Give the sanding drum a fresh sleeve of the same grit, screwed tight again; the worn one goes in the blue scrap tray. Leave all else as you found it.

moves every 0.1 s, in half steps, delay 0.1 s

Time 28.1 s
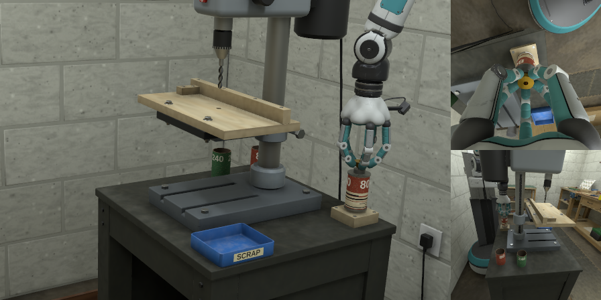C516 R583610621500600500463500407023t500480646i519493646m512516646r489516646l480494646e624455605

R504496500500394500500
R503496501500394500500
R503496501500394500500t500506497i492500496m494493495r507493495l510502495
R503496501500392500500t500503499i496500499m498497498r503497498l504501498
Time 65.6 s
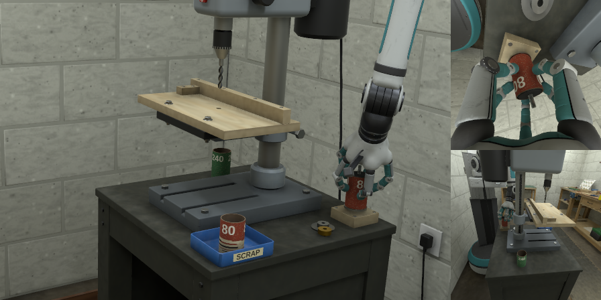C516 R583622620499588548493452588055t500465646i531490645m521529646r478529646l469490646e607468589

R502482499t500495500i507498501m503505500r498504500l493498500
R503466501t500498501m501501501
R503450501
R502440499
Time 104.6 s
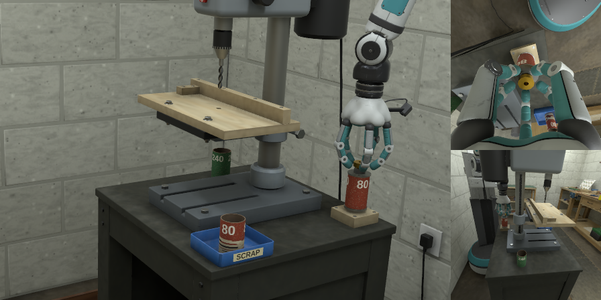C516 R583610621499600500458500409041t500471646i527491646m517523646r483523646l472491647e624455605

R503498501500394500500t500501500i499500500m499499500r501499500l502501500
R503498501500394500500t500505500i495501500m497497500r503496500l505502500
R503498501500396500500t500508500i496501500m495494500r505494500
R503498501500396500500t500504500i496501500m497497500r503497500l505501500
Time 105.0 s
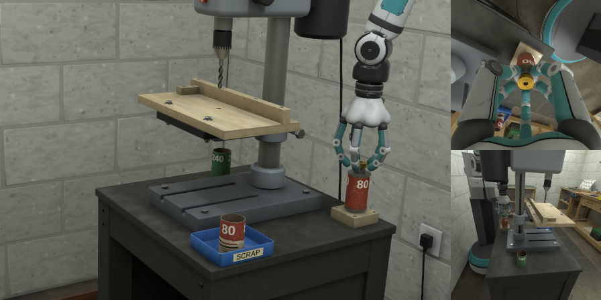C516 R583610621500600500533500406036t500474646i524492646m515521646r484521646l475492647e624455605

R503498501500400500500t500504500i496502500m497497500r503496500l505501500
R503498501501432502500t500504500i496502500m498497500r503496500l505501500
R502498499501478502500t500502500i498501500m499498500r501499500l502501500
R504498498500536500500t500502499i497501498m498496498r502497498l505502497
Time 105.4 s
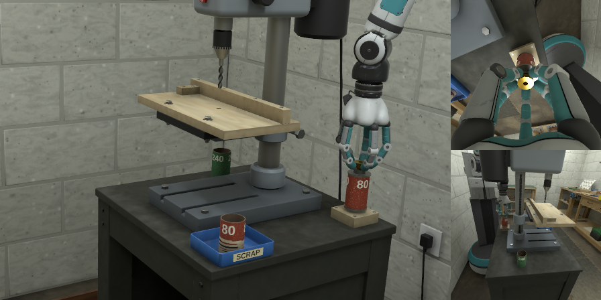C516 R583610621499600500580500440026t500479647i520494647m512518647r487517647l480492647e624455605

R504500500500580500500t500504497i493502496m495493495r505493495l508504495
R503500501500600500500t500505497l508503495
R503498501498604501500t500506497m494494496r504493496l509503496
R503496501498604501500t500506497i492503496m493493495r505492495l510503495
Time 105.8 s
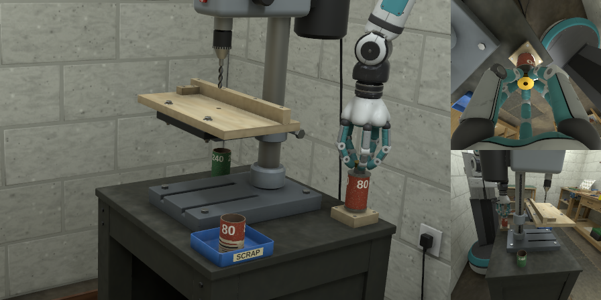C516 R583610621500600500535500406025t500480646i519494645m513516646r489516646l481493646e624455605

R503496501500602500500m492493495
R503498501500602500500
R503498501500602500500t500506497
R503496501500602500500l510504495
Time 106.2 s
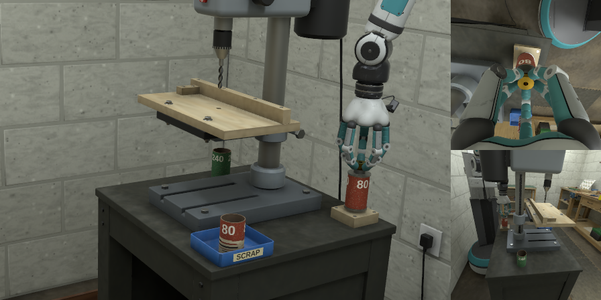C516 R583610621499600500461500408024t500480646i519494645m512517646r489516646l481493646e624455605

R503496501500602500500
R503498501500604500500
R503498501500604500500
R503496501500606500500
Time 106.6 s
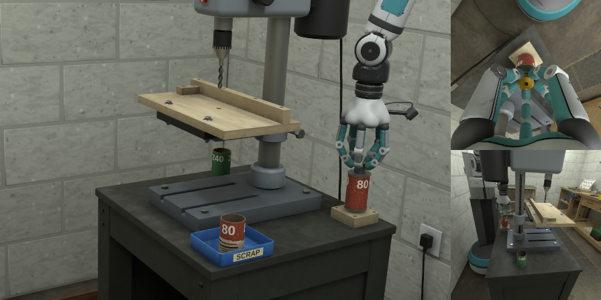C516 R583610621500600500408500460024t500480645i519495645m512517646r489516646l481493646e624455605

R503496501500608500500
R503496501500608500500
R503496501500606500500
R503496501500606500500
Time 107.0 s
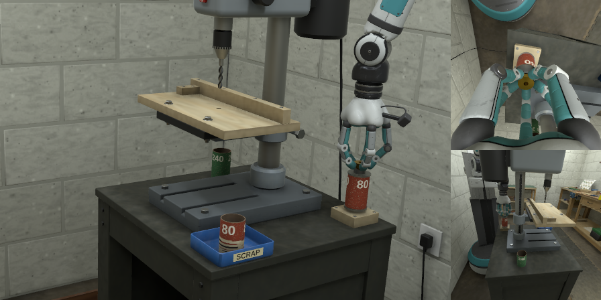C516 R583610621501600500407500537024t500480645i519494645m512517646r489516646l481493646e624456605

R503496501500608500500
R503498501500608500500
R503498501500606500500
R503496501500606500500
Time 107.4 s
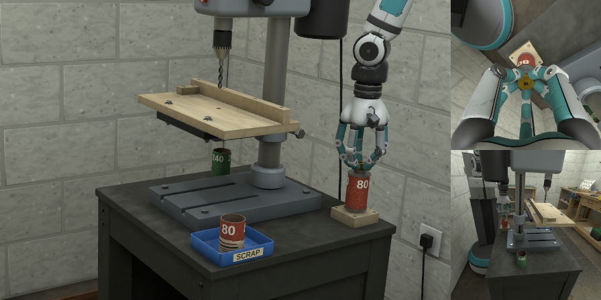C516 R583610621501600500460500592024t500480646i519494645m512517646r489516645l481493646e623456605

R503496501500608500500i492502496m491493495r504491496
R504496500501608502500
R504498500501608502500
R504498500500608500500
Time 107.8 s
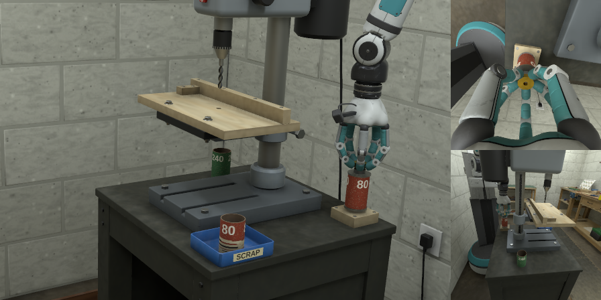C516 R583610621500600500537500593024t500480646i519494645m512517646r488516646l481493646e624456605

R504496500499606498500
R504498500500606500500
R504498500500608500500t500504498i495501498m494495497r503495497l506503497
R504496500500608500500t500501499i499500499m499499499r501499499l502501499
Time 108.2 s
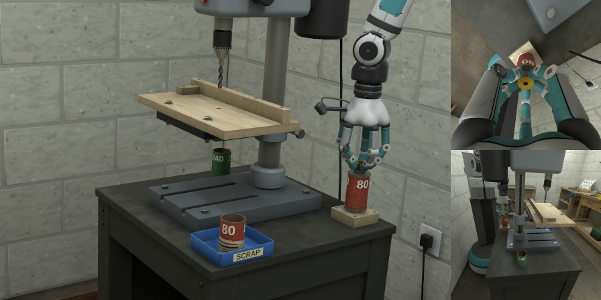C516 R583610621500600499592500539024t500480646i519494645m512517646r488516646l481493646e624456605

R503498501500596500500t500499500i501500500m500501500r500501500l499500500
R503498501500558500500m500501500
R503498501500522500500i501500500m500501500r499501500
Rt500499500i501500500m500501500l499500500
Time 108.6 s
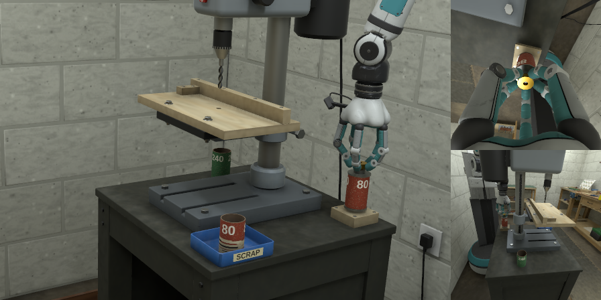C516 R583610621500600499599500484027t500478646i520493646m513518646r488517646l479492647e624456605

Rt500496500i504499500m502503500r497503500l497499500
Rt500494500i505498500m503504500r496504500l493498499
Ri505498501m503504500r497504500l495499500
Ri504499501r498503500
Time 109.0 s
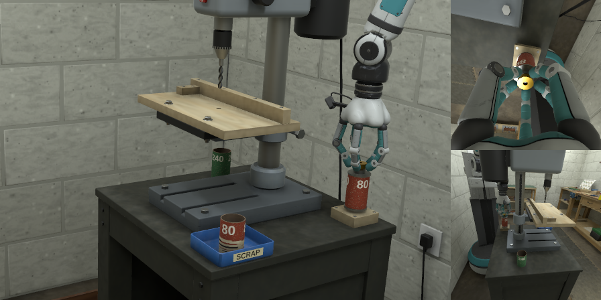C516 R583610621500600499599500484035t500473646i524492646m515521646r485520646l476491646e624456605

R502498499500490500500
R502498499500478500500
R503498501500448500500l499500500
R503498501500416500500
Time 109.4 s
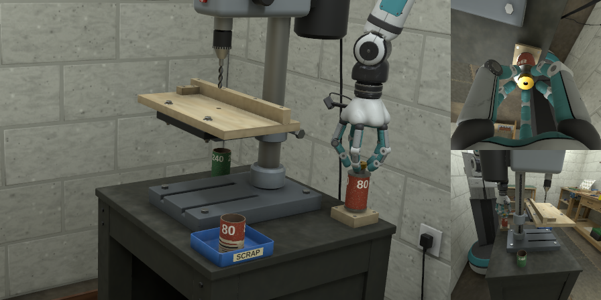C516 R583610621500600499600500496040t500472646i526492646m516522646r484522646l474491646e624456605

R503498501500400500500
R502498499500396500500
R502498499498394501500
R503498501498394501500
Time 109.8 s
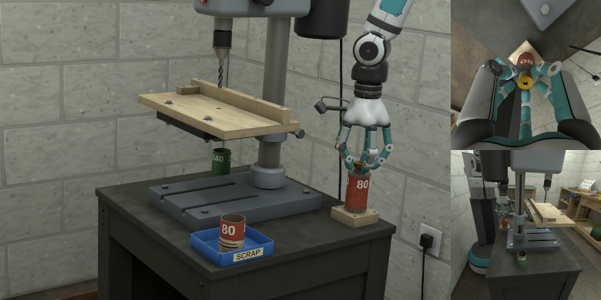C516 R583610621501600500577499564040t500472646i526492646m516522646r484522646l473491646e623456605

R503498501501396502500
R503498501501396502500
R502498499500394500500
R503498501500394500500
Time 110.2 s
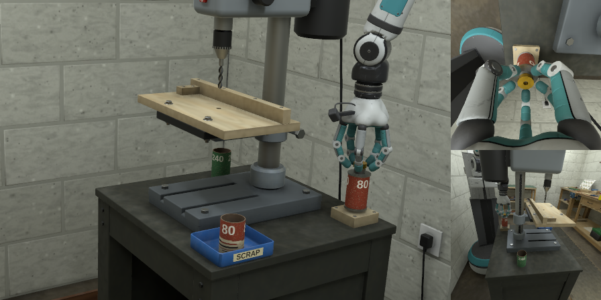C516 R583610621500600500511500599040t500472646i526492646m516522646r484522646l473491646e623456605

R503498501500394500500
R504498500500396500500
R504498498500396500500
R502498499500394500500
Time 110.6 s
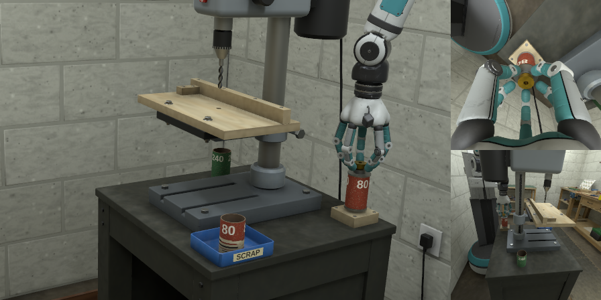C516 R583610621500600501438500578040t500472646i526492646m516522646r484522646l473491646e624455605

R503498501500394500500
R503498501500394500500
R503498501500396500500
R502498499500396500500
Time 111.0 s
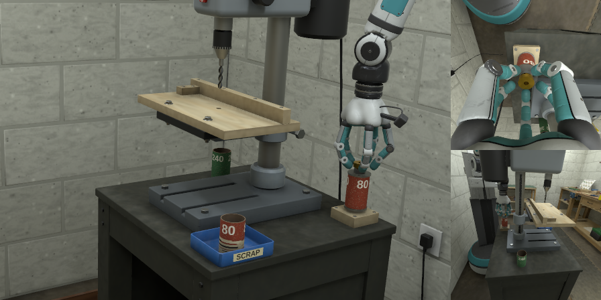C516 R583610621500600501401500512040t500472646i526492646m516522646r484522646l473491646e624455605

R504498500500394500500
R504500500500394500500
R503500501500396500500
R502498499500396500500
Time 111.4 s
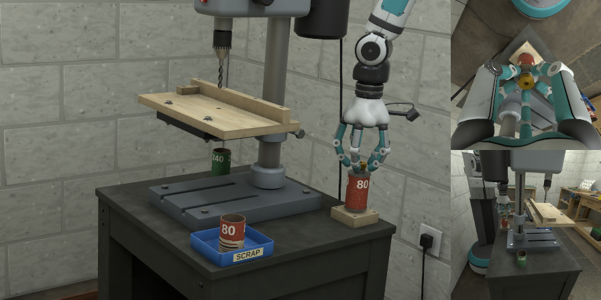C516 R583610621500600500421500439040t500472646i526492646m516522646r484522646l473491646e624456605

R502498499500394500500
R503498501500394500500i499500500l501500500
R503498501500394500500t500503500i496501500m498497500r502497500l504501500
R503498501501394502500t500507500m496494500r504495500l507502500
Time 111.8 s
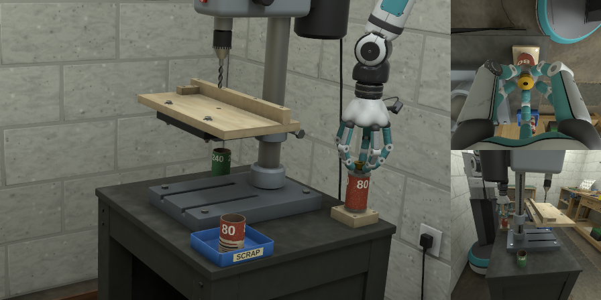C516 R583610621500600500486500401040t500472646i526492646m516522646r484522646l473491646e624456605

R503498501501396502500t500509500i496501500m498497500l504502500
R503498501500398500500t500504500i495501500m498497500l505502500
R503498501500430500500t500504500i495501500m498497500r502497500l505502500
R504498498500470500500t500499500i496501500r502497500
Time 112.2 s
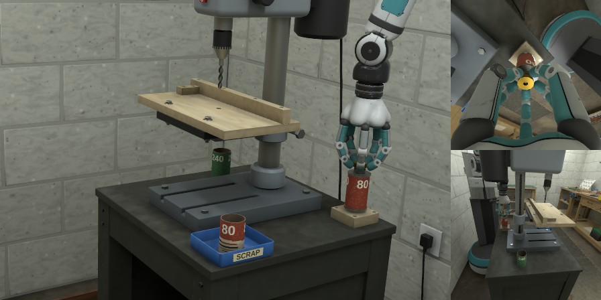C516 R583610621500600500557500418028t500479646i521493647m513518646r487518646l479493647e624455605

Rt500504498i496502497m497496497r503496497l505501497
Rt500508496i491503494m494491494r507492494l510504493
Rt500509496i490504494m494491494r507492494l510505493
Ri491503495
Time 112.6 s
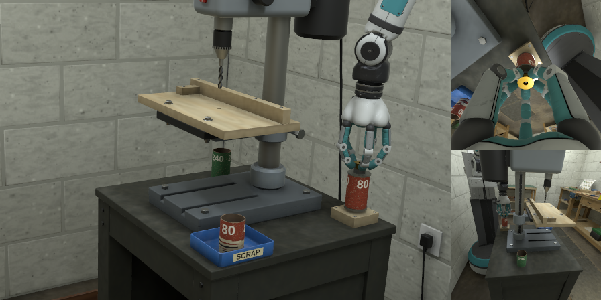C516 R583611621500600500562500421024t500480646i519494645m512517646r488516645l481493646e624456605

R503496501500510500500r506493496
R503496501500536500500t500508496i490503495m494491495r506492495l510505494
R504496500500564500500t500510495i489504494m493490493r507490494l512505493
R504496500500586500500t500507497i492503496m494493496r505493496l508504496
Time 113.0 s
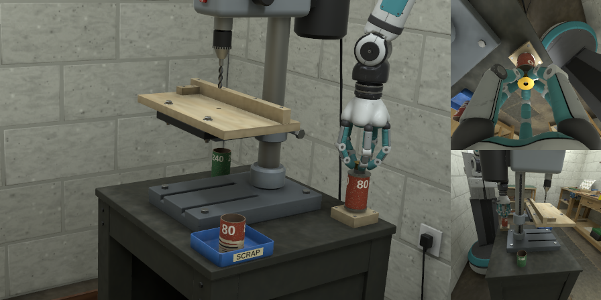C516 R583611621500600500547500412024t500480646i518494645m513516646r489516645l481494646e624456605

R504496500500598500500t500508496i491503495m494492495r505492495l509504495
R504496500500604500500t500509495i490503494m493491494r506491494l511505494
R503498501500604500500t500510495i488503494m492489493r507489493l513505493
R503498501500604500500i488504493m491488492r508488492l514505492
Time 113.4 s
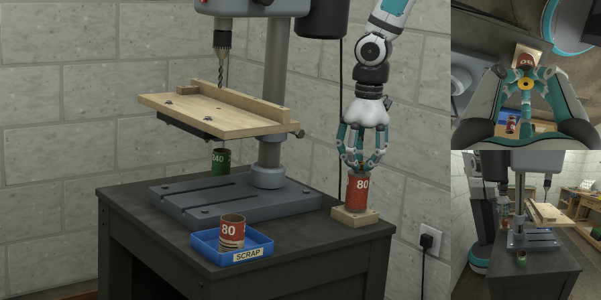C516 R583611621500600500477500403024t500481646i518494645m512517645r488516645l481494646e623456605

R502496499501604502500t500510495r508488493
R502496499501606502500
R503496501500606500500
R503496501500604500500
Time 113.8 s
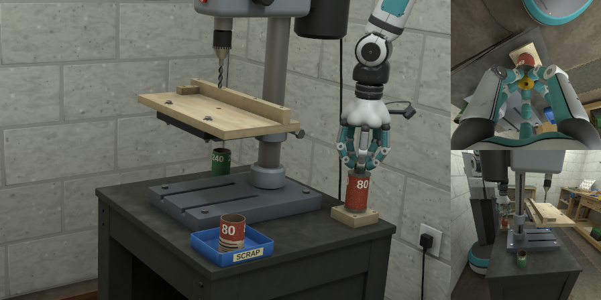C516 R583611621500600501416500446024t500481646i518494645m512517645r488516645l481494645e623456605

R503496501500604500500
R503496501500604500500i488503494l512506493
R503496501500604500500
R503496501501604502500
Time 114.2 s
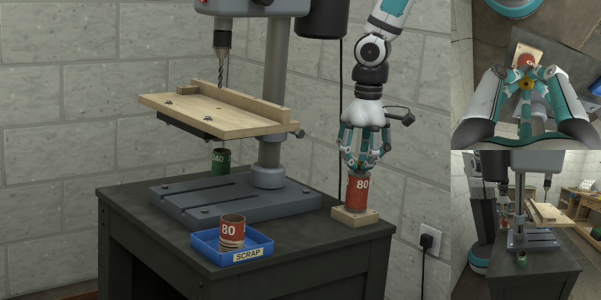C516 R583611621501600501402501519024t500481646i518494645m512517645r489516645l481494645e623456605

R503496501501600502500
R503496501500592500500
R503496501500584500500
R503496501500580500500
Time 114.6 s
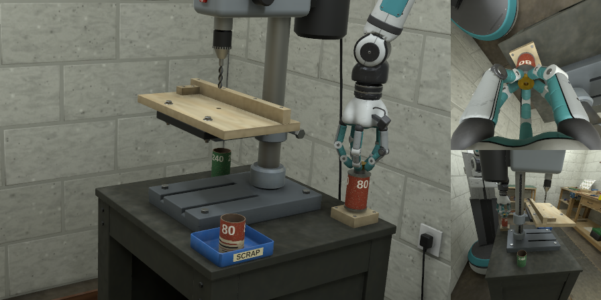C516 R583611621501600501438500579024t500481646i518494645m513516645r489516645l481494645e623456605

R503496501501578502500
R503496501501580502500t500509495i490504494m491490493r504489494l511503494
R503496501500580500500t500511494i488506493m489490492r504487493l512502493
R503496501500580500500i489508493m488491492r502485493l513500493
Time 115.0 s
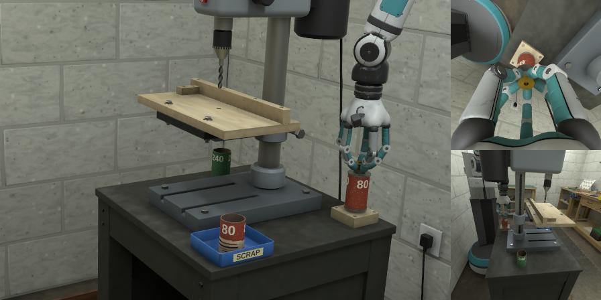C516 R583611621501600500492500600024t500480646i517490645m515514645r492518645l481497645e623456605

R503496501500580500500i491510494m487493493r500484493l514498493
R503496501500580500500i491512494l514496493
R504496500500580500500
R504496500501580502500i492513494m487493493r499483493l515496493
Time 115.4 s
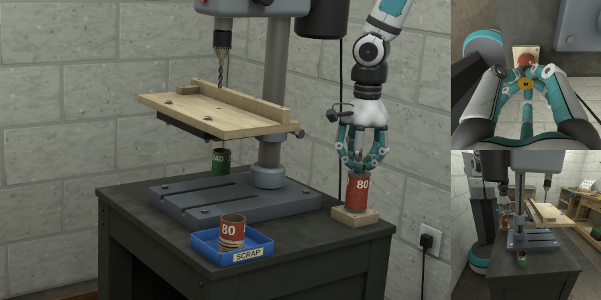C516 R583611621501600500548500588023t500480646i517491645m513515645r491518645l481496645e623456605

R504496500501582502500
R504496500500582500500
R504496500500568500500i492514494m488494494r499482493l516495493
R504496500500538500500
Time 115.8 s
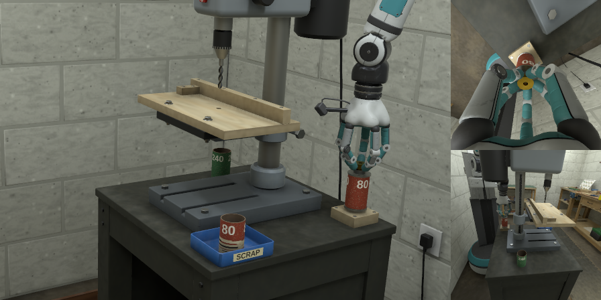C516 R583611621500600499588500548023t500480646i517490645m513514644r492518645l481496645e623456605

R503498501500490500500i493516494r497481493l516494493
hold
hold
hold
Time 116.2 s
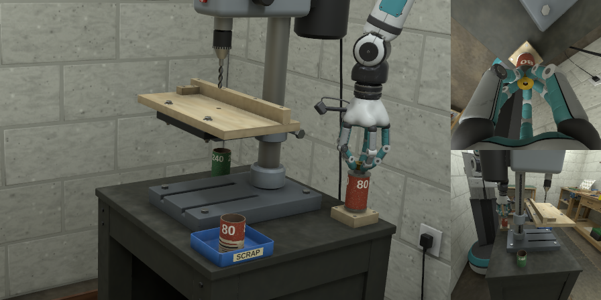C516 R583611621501600500587500549023t500480646i517491645m511515644r491517645l481495646e623456605

hold
R502498499500522500500t501511494i492515493l516494492
R502498499500542500500
R503498501500552500500
R503498501501554502500
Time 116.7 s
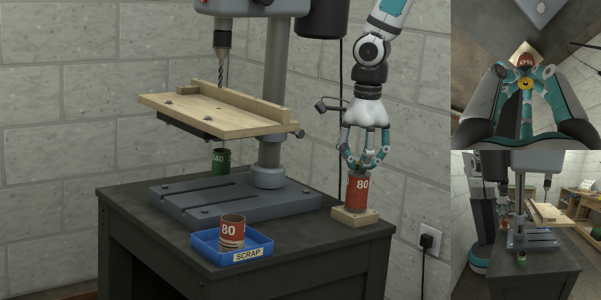C516 R583611621501600499595500532023t500481645i517491645m513515645r486514645l481495645e623456605

R503498503501554502500t501510495m486494493r506488493l516493493
R507498501500550500500t501509495m484494493r507487492l511501494
R504498500500532500500t501509495m484496493r507485491l509505495
Rt501510495i490507494m482497493l509506495
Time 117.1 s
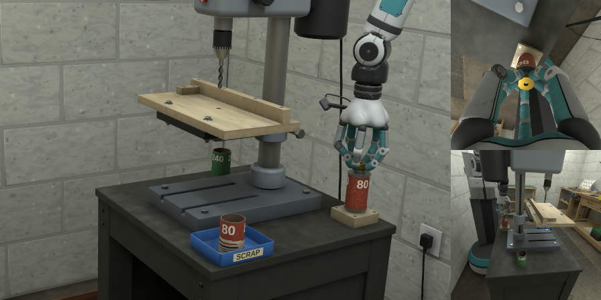C516 R582611621500600500600500498024t500481645i519497645m515513645r487516646l485489644e623456605

hold
Rt501510495i491505495m481498493
Rt501507496i493504496m489495495r505488493l508504496
R506498499t500502499i498501499m495499499r502495498l503501499
Rt500499500i501500500m500501500r500500501l500499500
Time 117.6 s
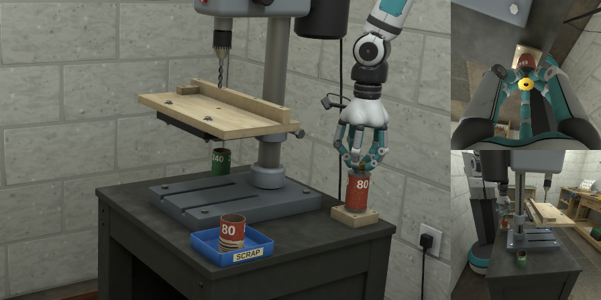C516 R582611621500600500600500496025t500481645i518496645m516513645r487518646l483490645e623456605

Rm500501500r499500500
R506494499i501501500m500502500r499500500l499500500
R504478500t500500499r499501499
R505458498t500498499i503500499m501503499r498502499l497500499
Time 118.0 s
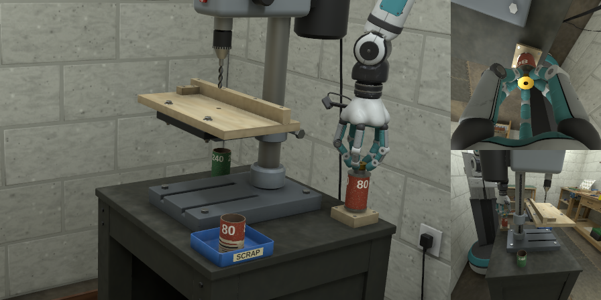C516 R583609621500600500600500495028t500479646i521496646m517514645r486518646l481489646e625455605

R510438487501490502500t500493500i507497500m503507500r496506500l492499500
R513430475502478504500t500497501i503497501m499504501r499501501l496502501
R516436462502470505500t500495502i505496502m500506502r498503501l494501502
R519446459503466507500t500494501i506496501m502507501r497505500l493500501
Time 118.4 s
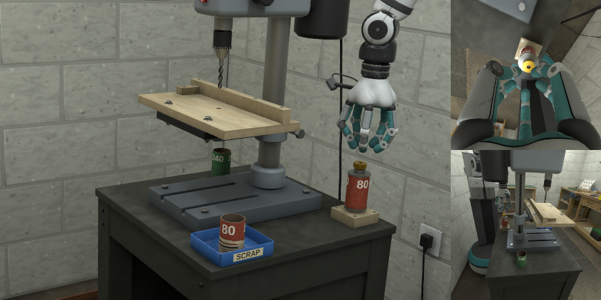C516 R585596616497600501600502509037t500474646i525493646m517520646r484521647l476490646e636446598

R518452457503464507500t500490501i509496501m504509501r495508500l490498501
R517456460502464505500t500489500i511496500m506510500r494509500l489497500
R515468469502472505500t500488500i511496500m507510500r493510500l488497500
R511478480502482504500t500489500i511496500m507510500r493510500l488497500
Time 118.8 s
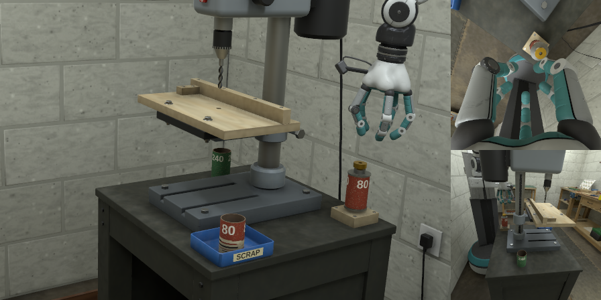C516 R588587608492600502594507533060t500461647i536489647m523530646r477531647l464488647e647440592

R507488490501490502500t500489500i511496500m507510500r493510500l488497500
Rt500489500i512496500m507510500r493510500l488497500
Rt500489500i512496500m507510500r493509500l489496500
Rt500492500r495507500l492497500
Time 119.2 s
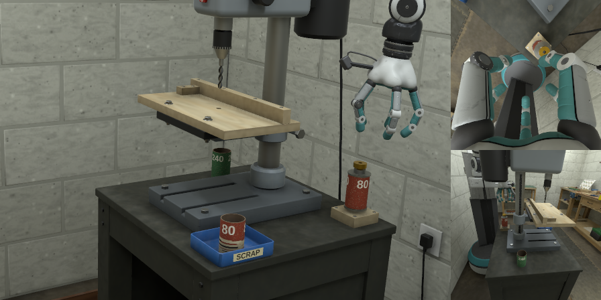C516 R588586607491600503592507537088t500448647i549484647m531542647r469542647l450484647e649439591

hold
hold
hold
hold
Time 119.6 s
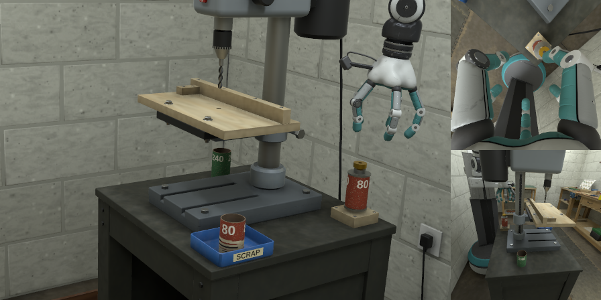C516 R588586607491600502593507537098t500443647i554483647m534546647r466546647l446482647e649439591

hold
hold
hold
hold
